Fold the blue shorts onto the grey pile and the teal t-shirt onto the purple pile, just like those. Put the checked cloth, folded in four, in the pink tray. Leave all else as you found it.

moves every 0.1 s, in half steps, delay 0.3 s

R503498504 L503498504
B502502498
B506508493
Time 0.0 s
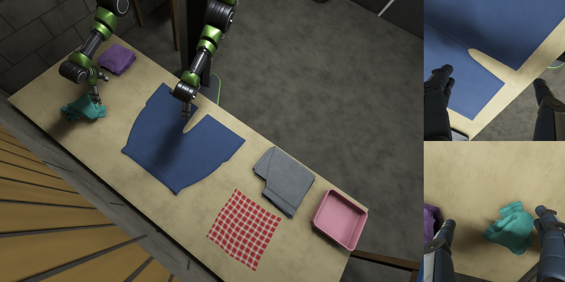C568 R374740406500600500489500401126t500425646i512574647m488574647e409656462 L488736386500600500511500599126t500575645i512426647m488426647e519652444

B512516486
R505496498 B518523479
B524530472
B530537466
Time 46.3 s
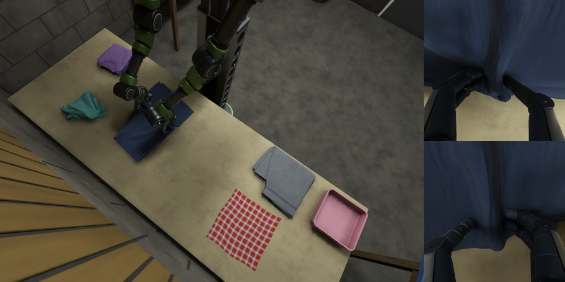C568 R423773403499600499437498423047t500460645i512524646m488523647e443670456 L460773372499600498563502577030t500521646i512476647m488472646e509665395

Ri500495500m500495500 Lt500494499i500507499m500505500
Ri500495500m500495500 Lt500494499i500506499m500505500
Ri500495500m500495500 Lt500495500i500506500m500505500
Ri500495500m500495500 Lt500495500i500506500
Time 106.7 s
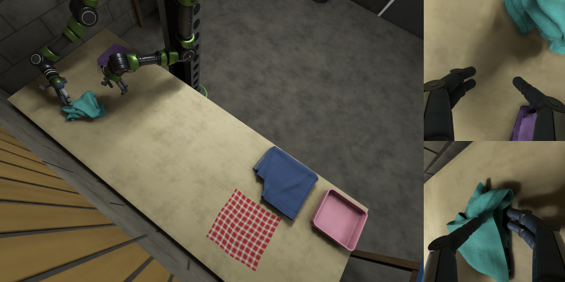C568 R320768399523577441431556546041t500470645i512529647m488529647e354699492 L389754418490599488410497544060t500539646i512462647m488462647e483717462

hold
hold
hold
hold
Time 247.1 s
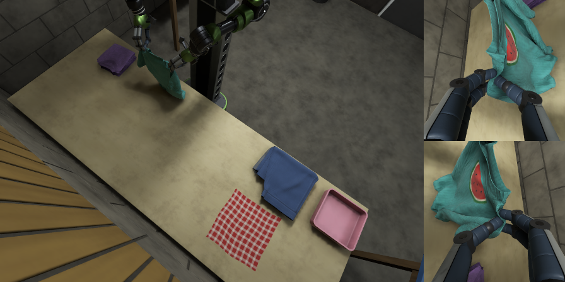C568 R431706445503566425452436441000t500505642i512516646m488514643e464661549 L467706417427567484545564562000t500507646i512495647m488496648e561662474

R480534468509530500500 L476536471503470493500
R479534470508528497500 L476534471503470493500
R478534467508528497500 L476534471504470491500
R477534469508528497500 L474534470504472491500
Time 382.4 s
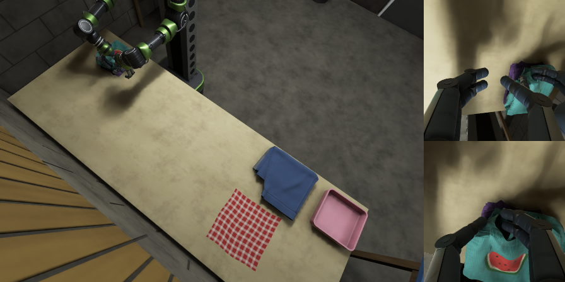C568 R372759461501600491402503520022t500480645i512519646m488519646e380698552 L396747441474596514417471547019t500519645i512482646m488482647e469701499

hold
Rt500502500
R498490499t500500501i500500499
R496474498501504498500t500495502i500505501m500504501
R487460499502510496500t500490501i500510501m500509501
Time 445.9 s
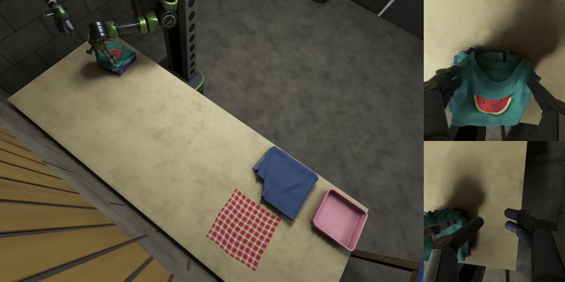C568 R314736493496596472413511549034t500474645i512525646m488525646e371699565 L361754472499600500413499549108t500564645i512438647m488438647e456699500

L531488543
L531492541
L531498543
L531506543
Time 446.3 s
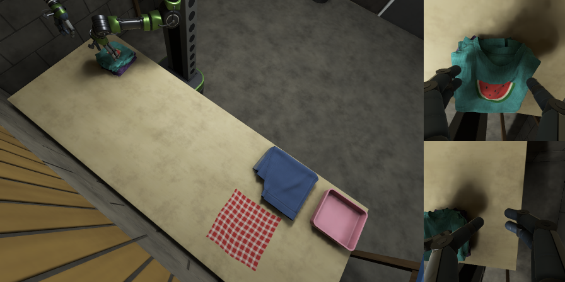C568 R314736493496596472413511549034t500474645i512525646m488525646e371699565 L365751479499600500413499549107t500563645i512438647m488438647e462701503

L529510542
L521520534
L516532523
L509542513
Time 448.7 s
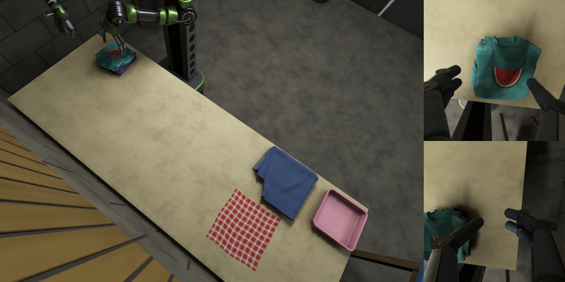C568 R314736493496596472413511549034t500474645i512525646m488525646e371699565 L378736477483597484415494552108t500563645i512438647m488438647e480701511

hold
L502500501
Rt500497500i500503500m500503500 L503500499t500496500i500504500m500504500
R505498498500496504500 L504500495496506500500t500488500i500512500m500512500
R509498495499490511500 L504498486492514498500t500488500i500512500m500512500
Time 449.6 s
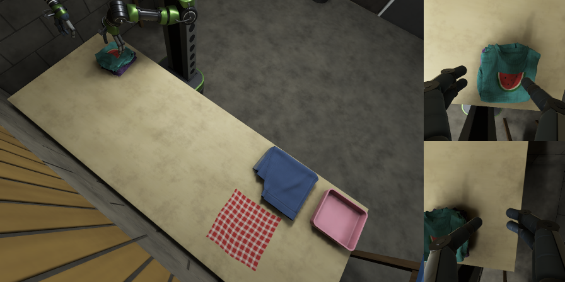C568 R315736492493596472410506544040t500471645i512528646m488528646e372700565 L379735474481596480419496558083t500551645i512450647m488450647e480701511

R521496488498470528500 L508498460478538496500t500488500i500512500m500512500
R521496488497470530500 L508500460478538496500t500496500i500503500m500503500
R521498488497470530500 L507498461478538496500t500493499i500506499m500505499
R522498486497470530500 L507498461478536494500t500497500i500503500m500503500
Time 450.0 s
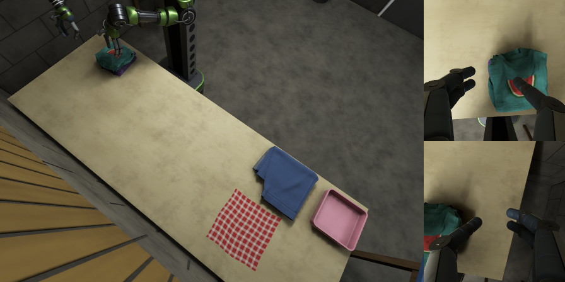C568 R318736489482593468404491527040t500471645i512528646m488528646e376700566 L380735466477593472434507575054t500536646i512465647m488464647e478701510

R521498488501470527500 L509498462478536494500t500496500i500505500m500505500
R520498485501470525500 L510500460479536492500t500499500i500501500m500501500
R520498485504470524500 L510500465480538491500t500489498i500508499m500508499
R520498485506470520500 L509500467482538487500t500499500i500502500m500502500
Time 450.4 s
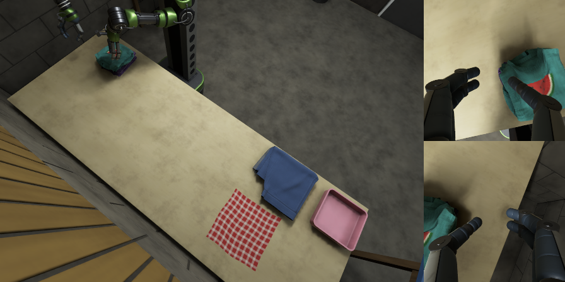C568 R321736487472588463404473509040t500471645i512528646m488528646e380701569 L381734459473590465453519586044t500531645i512469646m488469646e475701509

R519498487507470519500 L508500468483536485500t500494499i500505499m500505499
R518498486509470518500 L509500467481536484500t500504501i500498501m500499501
R518498486509470518500 L509498467481536484500
R520498485509470518500 L510498469481536484500
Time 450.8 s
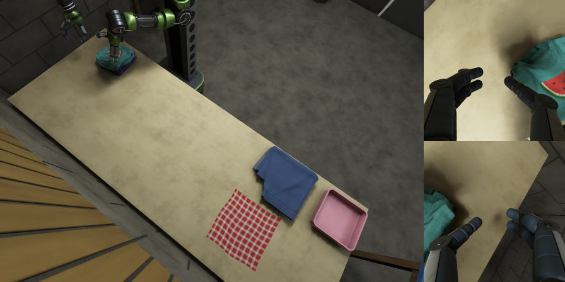C568 R324735484468586460408462493040t500471645i512528646m488528646e381701569 L382735453470587462473530591035t500526645i512474646m488473646e473701507

R520498485509470518500 L510498469483536485500i500499500m500499500
R520498485509470518500 L510500469483536485500
R518498484509470518500 L510502469481536484500
R518498486509470518500 L509500467481536484500
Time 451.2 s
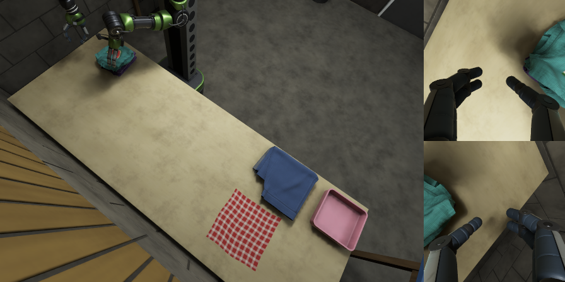C568 R327735481466584459417452472040t500471645i512528646m488528646e381701567 L384735446469585458500544590039t500528645i512472647m488472647e468701504

R518498486509470518500 L509500467481536484500
R519498487509470518500 L511500468481536484500
R520498485509470518500 L510500469481536484500
R519498487508470517500 L510498469483536485500
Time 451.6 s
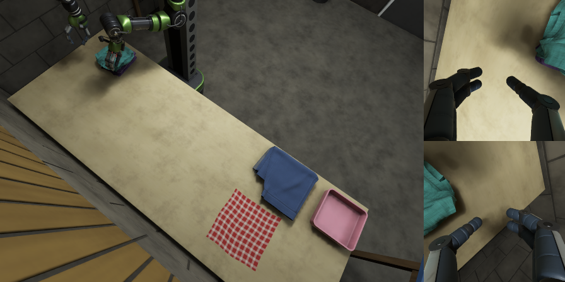C568 R330735478464583457429446454040t500471645i512528646m488528646e381701566 L385735440467584456524552582040t500529645i512472647m488472647e466701502

R517498488507474514500 L507498475484530488500
R512498493506480511500 L507500481487524490500
L504500491
hold
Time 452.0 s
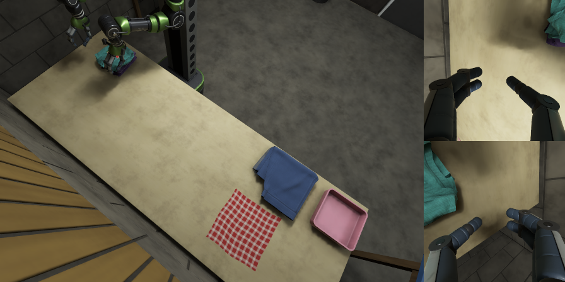C568 R333735476464581455445442440040t500471645i512528646m488528646e382701565 L387735435464582455545557568040t500529645i512472647m488472647e464701500

R502500501
hold
hold
hold
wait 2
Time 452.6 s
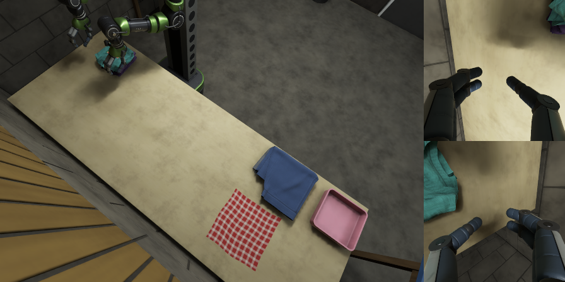C568 R334735475464581454449442437040t500471645i512528646m488528646e382701565 L387735433464581454550558564040t500529645i512472647m488472647e464701500

R501498503 L499498502
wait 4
B500502500
B501506500
B502510500
B502514500
B503518500
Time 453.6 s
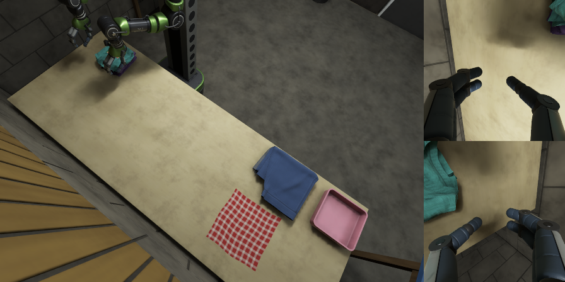C568 R334735475464581454449442437040t500471645i512528646m488528646e382701564 L387735433464581454550558564040t500529645i512472647m488472647e464700499

B503523500
B504527500
B505530500
B505534500
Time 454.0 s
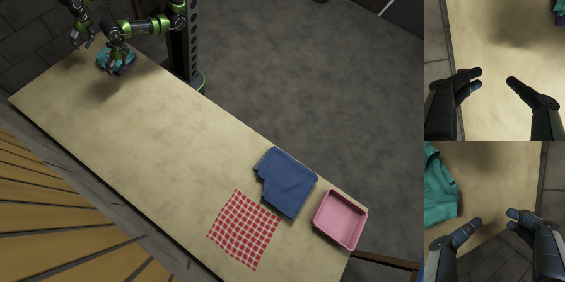C568 R339735470464581454449442437040t500471645i512528646m488528646e388701559 L391735428464581454550558564040t500529645i512472647m488472647e469700494

B506538500
B506541500
B507544500
B507548500
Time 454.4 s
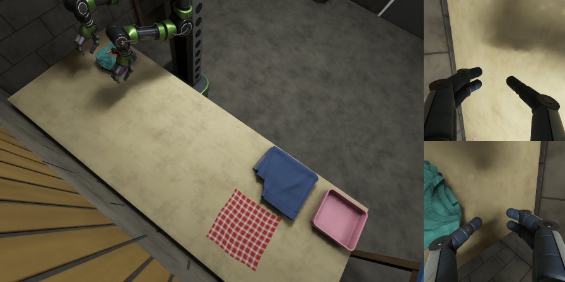C568 R348735460464581454449442437040t500471645i512528646m488528646e398701548 L401735418464581454550558564040t500529645i512472647m488472647e479700483

B508552500
B508554500
B509557499
B510560499
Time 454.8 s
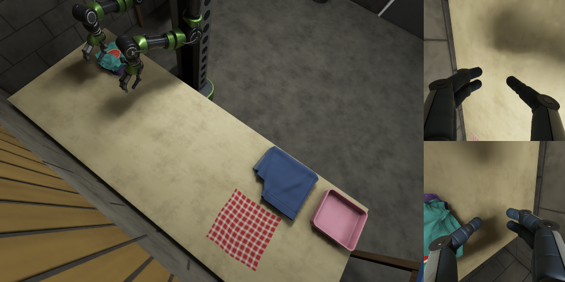C568 R360735448464581454449442437040t500471645i512528646m488528646e408701537 L412735406464581454550558564040t500529645i512472647m488472647e490700472

B510563500
B510564500
B510566500
B510568500
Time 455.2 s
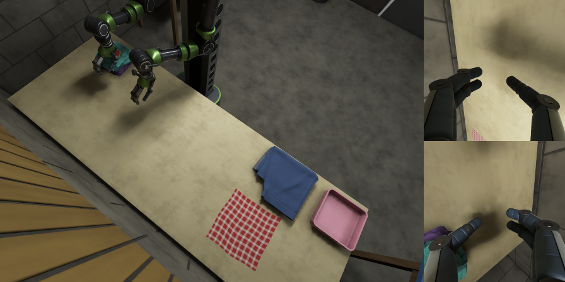C568 R379735428464581454449442437040t500471645i512528646m488528646e429701515 L431735386464581454550558564040t500529645i512472647m488472647e511700449

B510570500
B511572500
B512573500
B512574500
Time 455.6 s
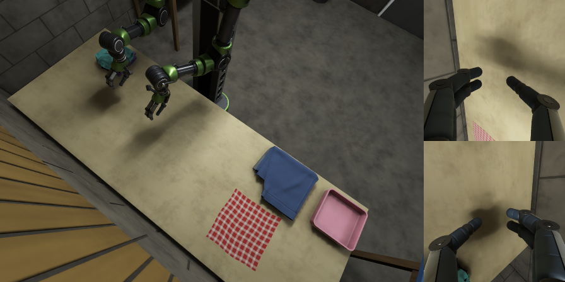C568 R399735406464581454449442437040t500471645i512528646m488528646e449701493 L451735365464581454550558564040t500529645i512472647m488472647e531700428

B511575500
B511575500
B511575500
B512575500
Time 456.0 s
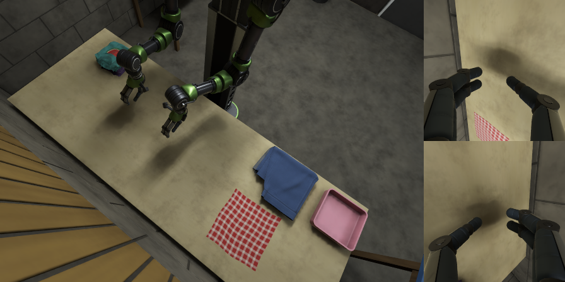C568 R420735383464581454449442437040t500471645i512528646m488528646e471701470 L473735341464581454550558564040t500529645i512472647m488472647e553700405

B512575500
B512575500
B511574499
B511573499
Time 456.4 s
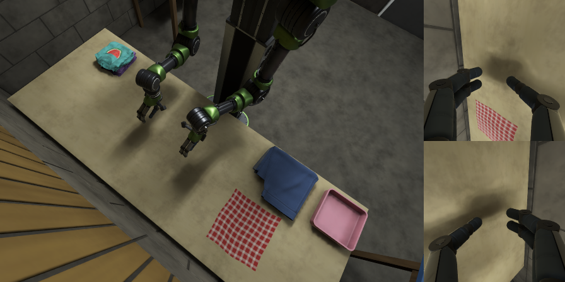C568 R443735360464581454449442437040t500471645i512528646m488528646e493701446 L496735318464581454550558564040t500529645i512472647m488472647e575700381

B511572500
B511571500
B511569500
R499500502 B510568500
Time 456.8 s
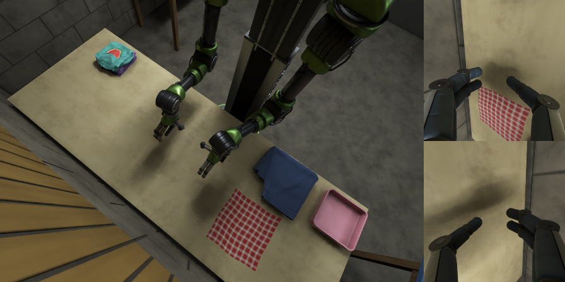C568 R462735339464581454449442437040t500471645i512528646m488528646e510701429 L514735297464581455550558564040t500529645i512472647m488472647e592700364

B510566500
B510563500
B509561500
B509558500
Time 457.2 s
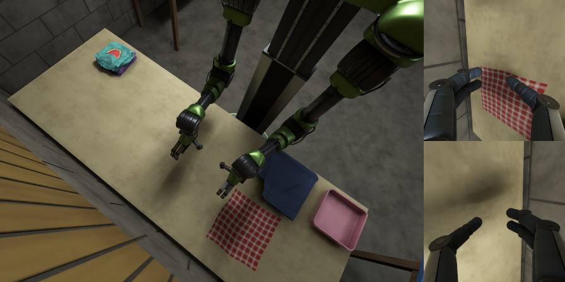C568 R485735315464581454449442437040t500471645i512528646m488528646e536701402 L538735273464581454550558564040t500529645i512472647m488472647e617700337

B509556500
B508552500
B507550500
B507546500
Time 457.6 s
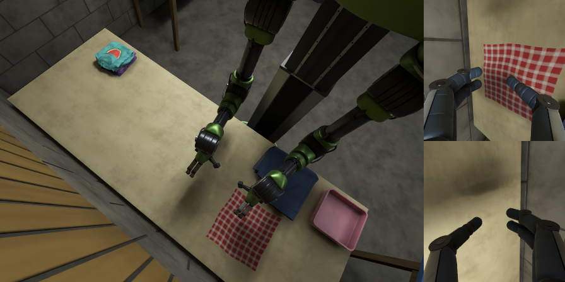C568 R503735296464581454449442437040t500471645i512528646m488528646e553701383 L556735254463581454550558564040t500529645i512472647m488472647e635700318

B507543500
B506539500
B505536500
B505532499
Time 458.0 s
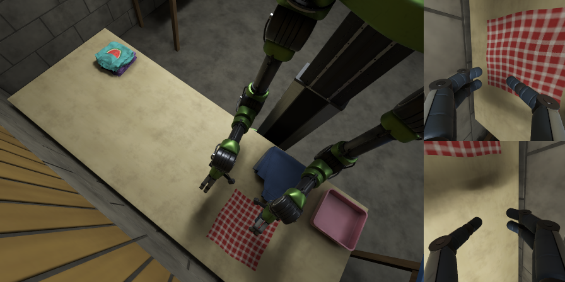C568 R517735280464581454449442437040t500471645i512528646m488528646e567701369 L570735238463581454550558564040t500529645i512472647m488472647e649700303

B505528499
B504524500
B503520501
B502516500
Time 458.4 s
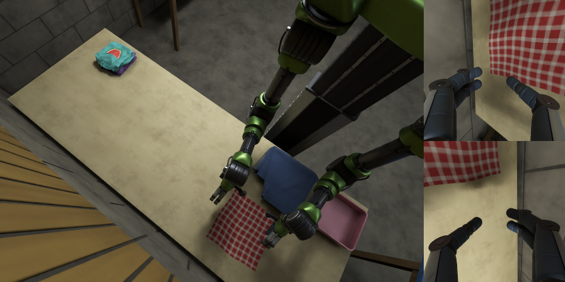C568 R528735270463581454449442437040t500471645i512528646m488528646e576701358 L580735228463581455550558564040t500529645i512472647m488472647e658700293

B502512500
B501508500
hold
hold
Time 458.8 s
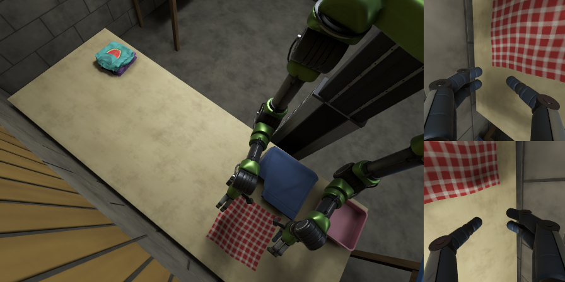C568 R533735264463581454449442437040t500471645i512528646m488528646e582701353 L586735222463581455550558564040t500529645i512472647m488472647e663700288

hold
R499496502 L499496502
R502488501e499488497 L502488501e498488499
R502478501e498478499 L502478501e498478499
